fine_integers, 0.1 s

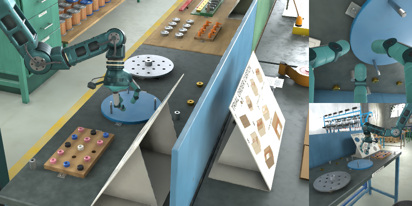R 454 218 94, 7 30 -95, -18 94 29, 36, tips 0 -26 152, 23 13 152, -23 13 152. Base. Camera 1179 -1046 940, -37 78 -50, 90 44 1
45421,21841,9380,-2519,29958,4568,3598,0,-2620,15225,2281,1317,15241,-2281,1317,15241,0,0,0

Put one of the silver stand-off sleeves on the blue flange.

42176,17787,9542,-5123,29958,3279,3647,0,-2629,15224,2297,1360,15252,-2296,1360,15252,0,0,0
